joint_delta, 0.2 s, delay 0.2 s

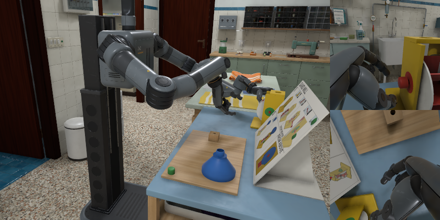R joints 55 39 -52 104 -131 80 36, 560 27 124, 80 43 -40, -33 -24 -91, 39, tips 17 6 124, 26 79 125, 6 44 75, -13 40 66. L joints 36 56 -52 69 -8 15 116, 730 242 87, 33 -68 -66, -92 -7 -38, 24, tips 17 -18 123, 26 -74 125, 6 -44 75, -13 -40 66. Torso joints 619. Base. Camera 573 -1086 469, -28 90 -33, 95 30 2

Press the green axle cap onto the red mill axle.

R477638501609542580472483t500510500i499491499m500500498r500501500 L509514479499504514519501t500500500i500500500m500500500r500500499 B500500500
